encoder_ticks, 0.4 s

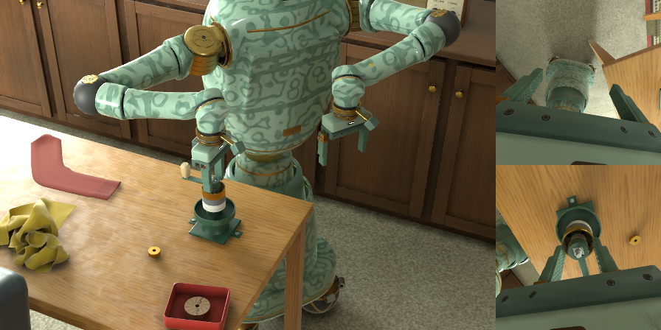R joints 74 84 -61 136 126 -113 54, 352 -345 150, 1 0 -100, 56 -83 0, 46. L joints 114 12 -105 110 125 -89 121, 397 1 139, -1 0 -100, 0 -100 0, 110. Torso joints 259. Camera 1687 -980 1268, -71 39 -59, 49 87 -1
2889,3009,1350,3593,3484,762,2662,46,3346,2188,856,3299,3469,1034,3425,110,259

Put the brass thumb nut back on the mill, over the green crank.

2943,3007,1381,3587,3594,677,2702,46,3346,2188,856,3299,3469,1034,3425,110,259
